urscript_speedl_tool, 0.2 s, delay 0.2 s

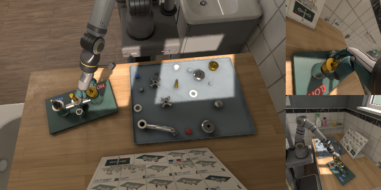R -233 667 320, 2 100 0, -58 1 -81, 34, tips 11 16 104, 20 63 105, 5 62 105. Base. Camera 1600, -3 91 41, 100 3 0

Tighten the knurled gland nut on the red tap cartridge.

speedl(in_tool([0.000, 0.000, -0.004, 0.00, -0.02, 1.44]), a=5)
rq_move(193)
set_thumb([0.007, 0.004, -0.005])
set_index([0.000, 0.000, 0.000])
set_middle([0.000, 0.000, 0.000])
set_base([0.000, 0.000, 0.00])
